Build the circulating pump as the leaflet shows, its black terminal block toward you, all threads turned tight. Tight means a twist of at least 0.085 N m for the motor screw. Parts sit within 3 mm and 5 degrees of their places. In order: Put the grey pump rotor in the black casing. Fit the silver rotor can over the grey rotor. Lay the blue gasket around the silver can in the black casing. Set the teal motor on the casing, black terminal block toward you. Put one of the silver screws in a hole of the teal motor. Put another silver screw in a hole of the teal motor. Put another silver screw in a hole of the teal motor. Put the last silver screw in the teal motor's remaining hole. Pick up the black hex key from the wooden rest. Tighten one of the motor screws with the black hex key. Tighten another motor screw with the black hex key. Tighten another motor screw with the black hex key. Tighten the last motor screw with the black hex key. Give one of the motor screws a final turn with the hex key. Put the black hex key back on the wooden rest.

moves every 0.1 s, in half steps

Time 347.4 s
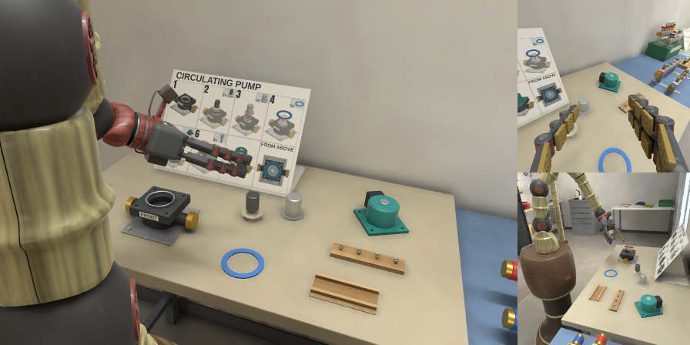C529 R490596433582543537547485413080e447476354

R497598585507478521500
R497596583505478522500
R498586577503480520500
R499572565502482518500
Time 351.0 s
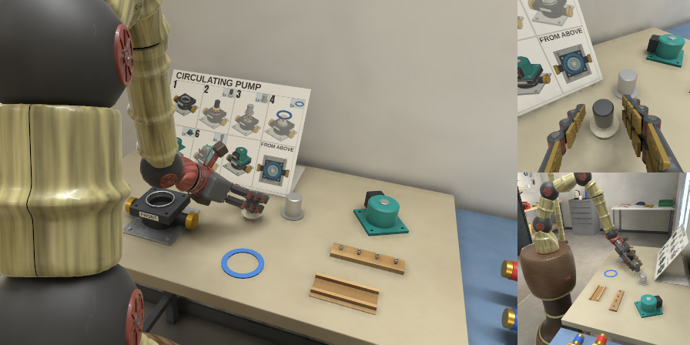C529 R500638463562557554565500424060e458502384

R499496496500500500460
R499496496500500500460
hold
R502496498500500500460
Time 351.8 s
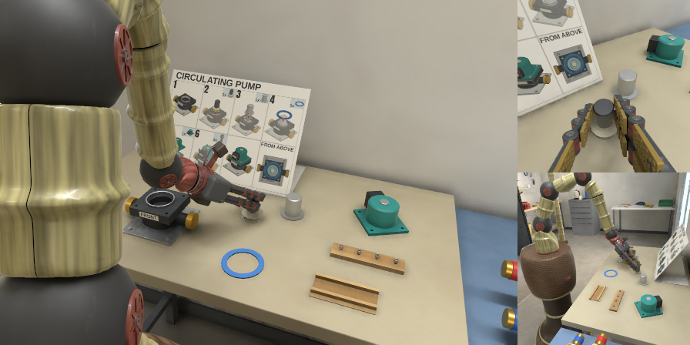C529 R500638463563557554565500424033e458502384

hold
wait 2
R500490498
R500482498
R500466498
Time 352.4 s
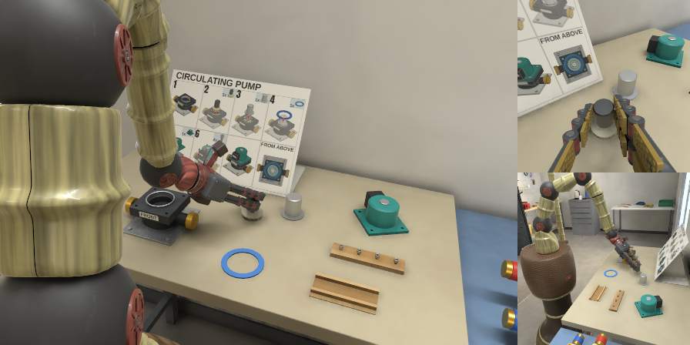C529 R500637463563557554565500424033e458501384

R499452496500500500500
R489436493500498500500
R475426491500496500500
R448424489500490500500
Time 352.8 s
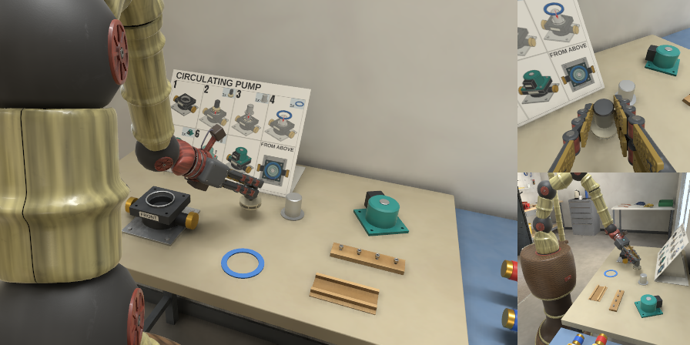C529 R497627462562557554566500425033e457493376

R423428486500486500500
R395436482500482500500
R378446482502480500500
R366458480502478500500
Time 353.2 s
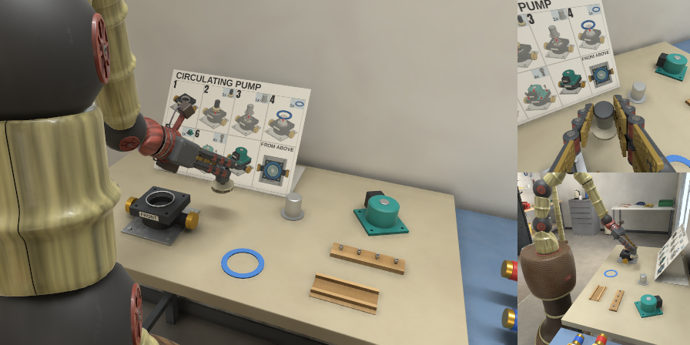C529 R478614460555557561574500433028e450483365

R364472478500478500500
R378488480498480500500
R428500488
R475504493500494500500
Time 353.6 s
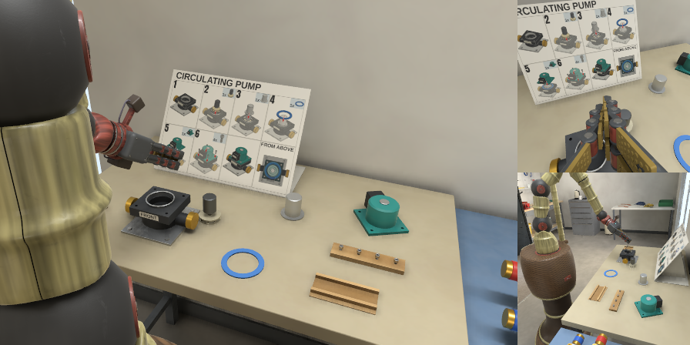C529 R455611457548557567582500443000e442481359

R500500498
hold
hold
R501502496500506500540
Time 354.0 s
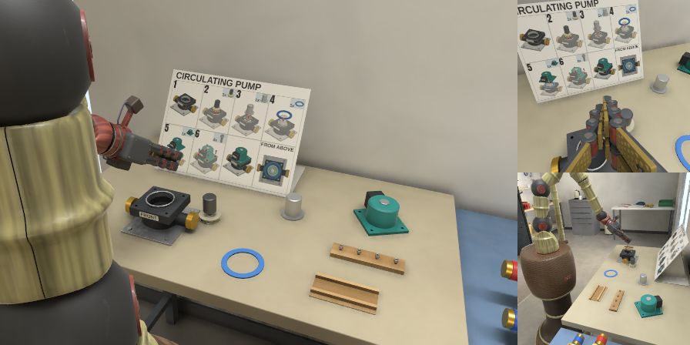C529 R455611457547556568582500443000e442481359

R505508495498512500540
R512520496498522502540
R518528496497530505540
R523538493497538505540
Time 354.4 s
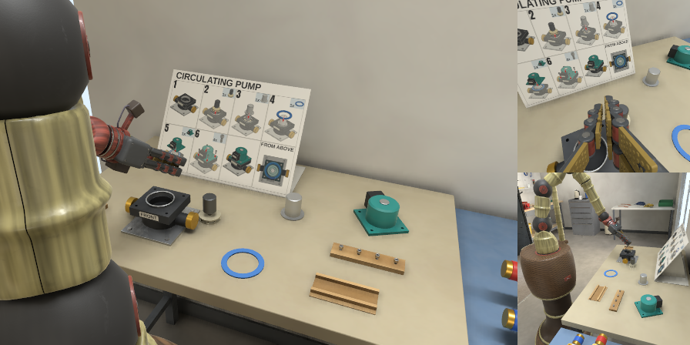C529 R457614457553558562576500435003e439484364

R525542493495544505540
R525542493497542505540
R521534493497536506540
R515524492499528504540
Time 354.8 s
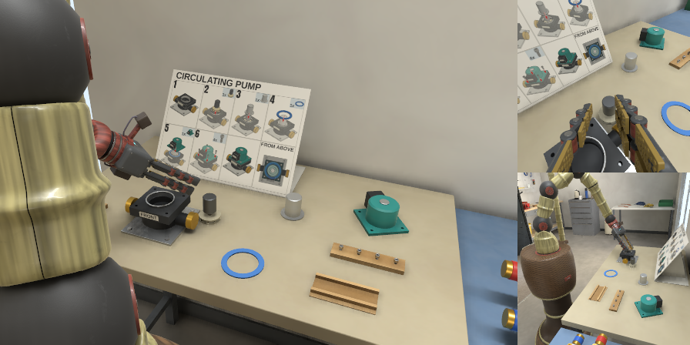C529 R462624456567562541552500415042e435492374

R509512495498518502538
R505506495500508502500
hold
R501498496500500500500
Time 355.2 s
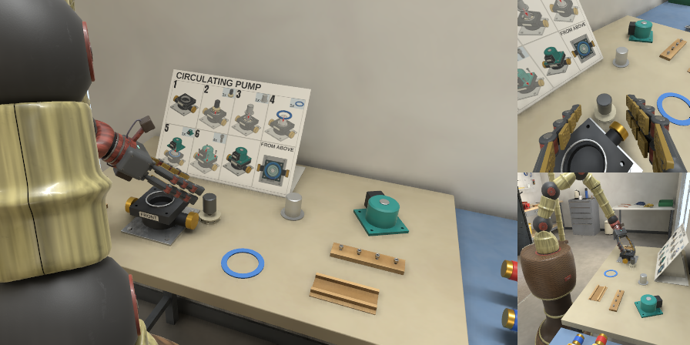C529 R464626455570563535545500410073e435494377

hold
hold
R504500499500500500480
R508504501
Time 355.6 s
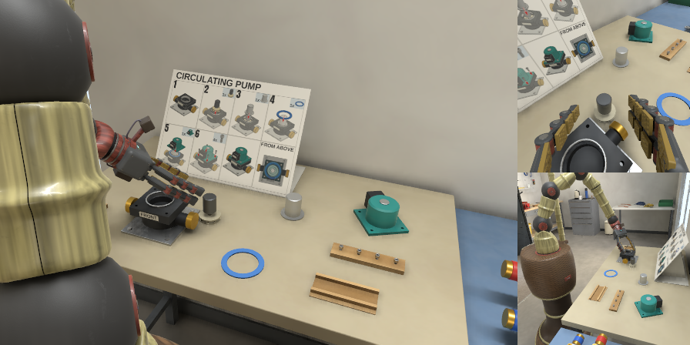C529 R464626455570563535545500411080e435494377

R517512504
R521518507
R525524509
R526528511
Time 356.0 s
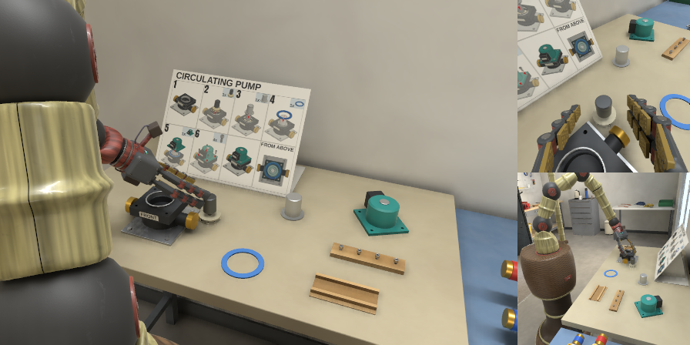C529 R467630457570563534545500410073e436497380

R528530510
R523528509
R519520507
R515514504
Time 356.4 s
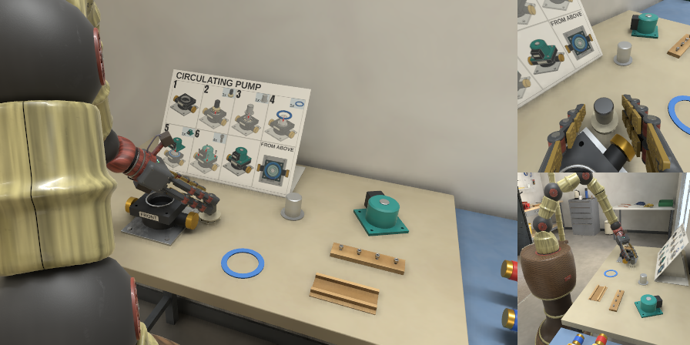C529 R472637460570563534544500410060e438501385

R510508501
R506502499
hold
hold
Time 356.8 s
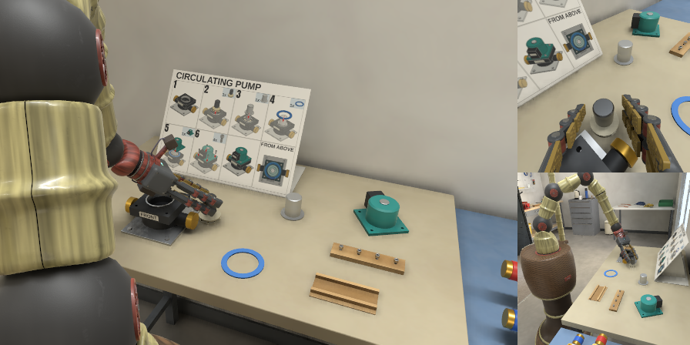C529 R474638460570563535545500411060e439502386

hold
R499496496502500500460
R499496496502500500460
R502496498500500500460
R502496498
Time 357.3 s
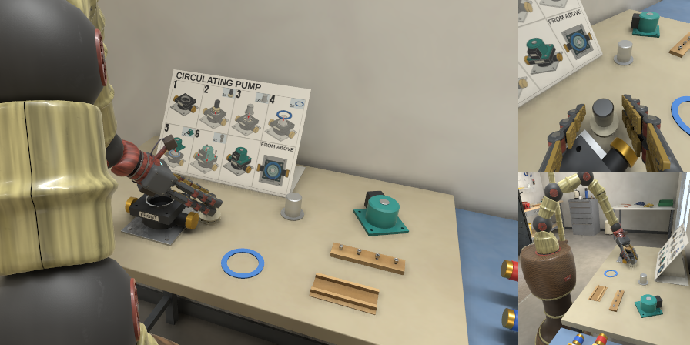C529 R474638460570563535545500410059e439503386

hold
R499498496500500500460
R500496498500500500460
R500496498500500500460
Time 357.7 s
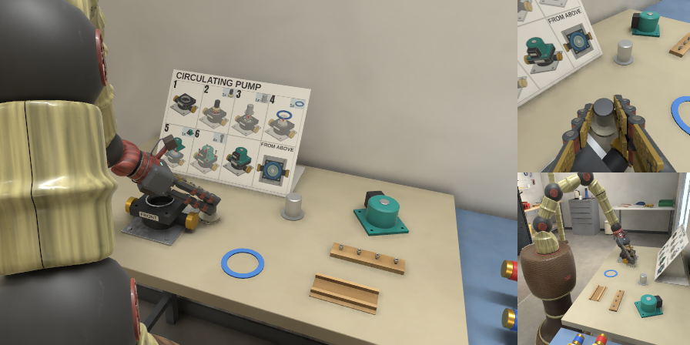C529 R474638460570563534545500410033e439503386

hold
hold
hold
hold
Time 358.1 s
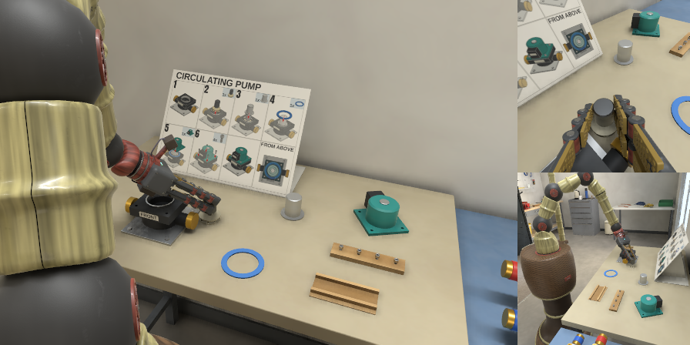C529 R474638460570563534545500410033e439503386

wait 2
R502490498
R502482498
R501468496
R499454496
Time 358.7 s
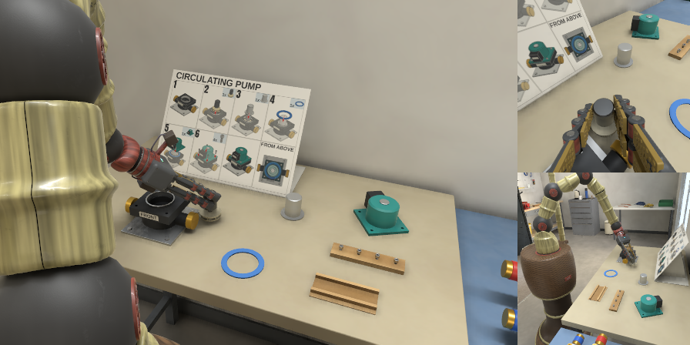C529 R474635460569563535545500411032e439501384

R497438494502496500500
R494424497502490500500
R481412493500480500500
R466406490500470498500
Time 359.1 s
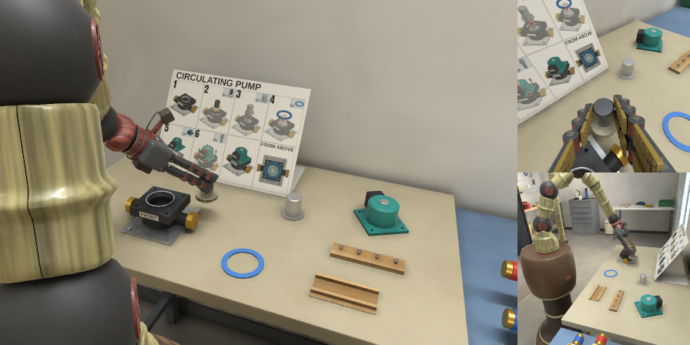C529 R471620460566563541553500415033e441491375

R441414484500460498500
R420434479500454498500
R408468476500454500500
R410500476500458500500
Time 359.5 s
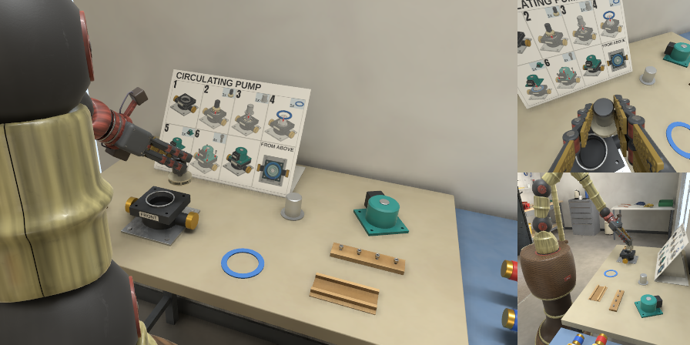C529 R455610456550563560577500436033e442480359

R427524482500468500500
R450534487500476500500
R475530493500486500500
R491518495
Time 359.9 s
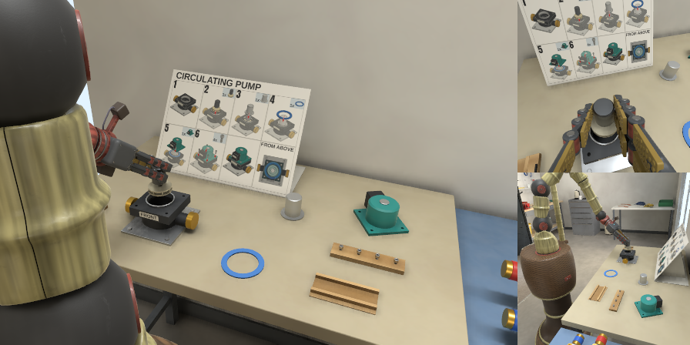C529 R446616454541563566585499448032e439482358

R499504496
hold
hold
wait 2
R500502498
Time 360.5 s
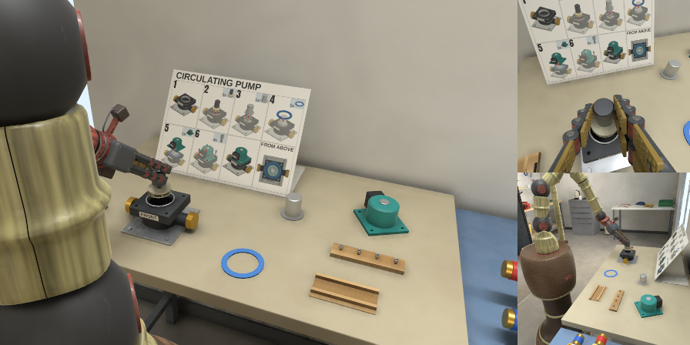C529 R446617454541563566585500448032e439483359

R500508498
R499518496
R499526496
R499534496500498500500
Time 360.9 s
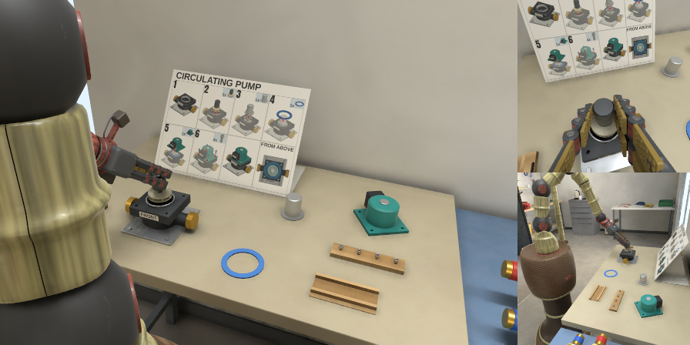C529 R446621454541563566585499447033e437485361

R500534498
R500528498
R501522496
R499512496
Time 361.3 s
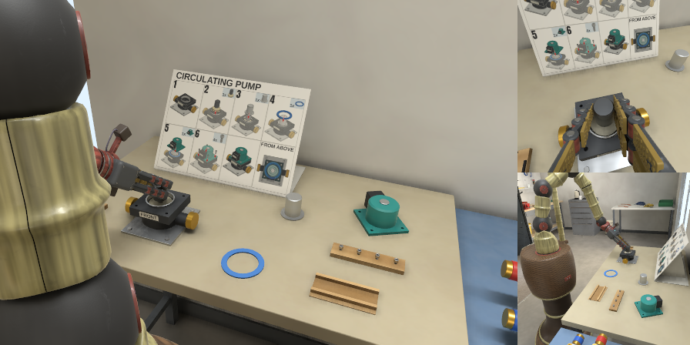C529 R446628454541563566585500448032e436489365

R499506496
R499500496
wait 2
R501500496500500500527
hold
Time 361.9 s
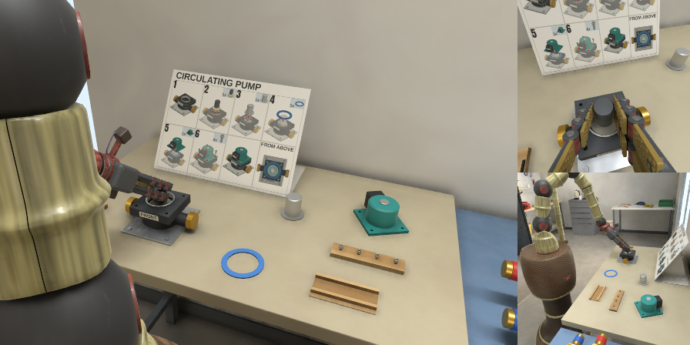C529 R446629454541563567585500448033e435490366

hold
hold
hold
hold
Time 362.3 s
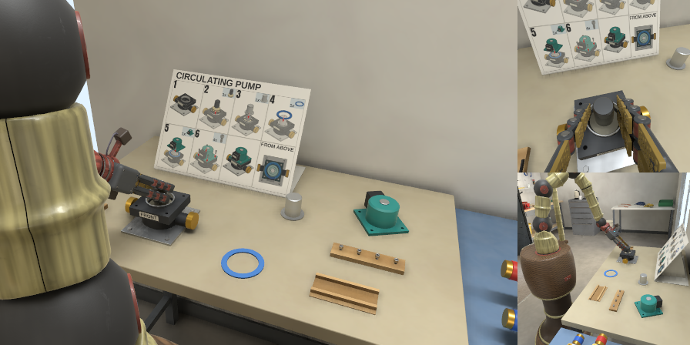C529 R446629454541563567585500448043e435490366

hold
hold
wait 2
R497492494
R497486490
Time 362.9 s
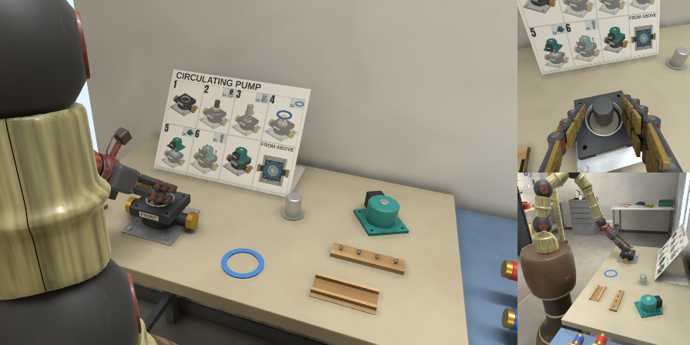C529 R446629454541563566585500448060e435490366

R494478485
R493470481
R495460476500502500500
R505456477500504500525
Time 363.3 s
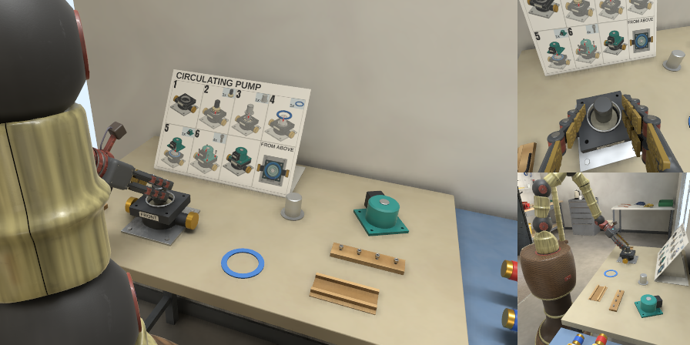C529 R444624451541563566585500448060e436486361

R530458484502508500500
R559466490502514500500
R593480503502518498500
R617494512504522497500
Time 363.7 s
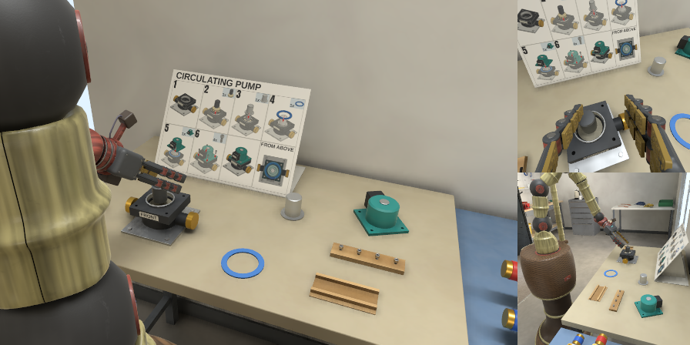C529 R455617449546562564581500441072e441482358

R630510521504522497500
R630518523504524497500
R631524525503524495500
R631526525503524495500
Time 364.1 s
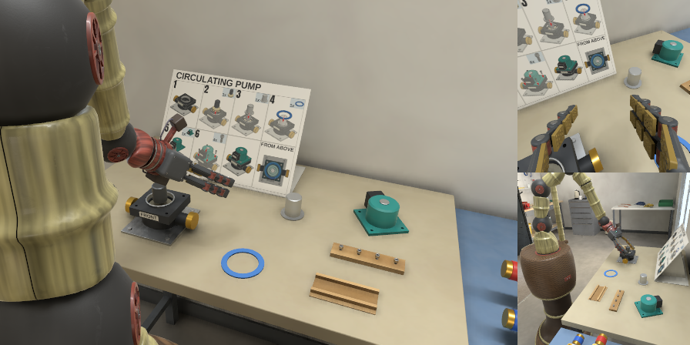C529 R477621453555560557572500430085e450486366

R631528527503524495500
R629528527505524495500
R616528523503520495500
R597524519503518495500
